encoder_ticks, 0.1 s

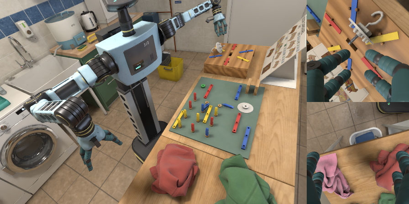R joints -49 85 66 114 -86 107 110, 360 -440 258, 0 0 -100, 0 100 0, 112, tips 19 -66 131, 19 66 131, -19 66 131, -19 -66 131. L joints 114 126 -91 67 -75 100 89, 170 689 204, 49 -28 -83, -66 50 -56, 22, tips 19 19 131, 19 -19 131, -19 -19 131, -19 19 131. Torso joints 727. Base. Camera 796 -450 776, -62 40 -68, 67 71 -19
1494,3010,2801,3342,1067,3269,3296,112,19,-66,131,19,66,131,-19,66,131,-19,-66,131,3342,3487,1012,2806,1189,3180,3061,22,19,19,131,19,-19,131,-19,-19,131,-19,19,131,727,0,0,2048

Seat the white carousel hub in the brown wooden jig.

1494,3010,2801,3342,1067,3269,3296,112,19,-66,131,19,66,131,-19,66,131,-19,-66,131,3336,3477,1018,2855,1144,3185,2804,22,19,19,131,19,-20,131,-19,-19,131,-19,19,131,727,0,0,2048
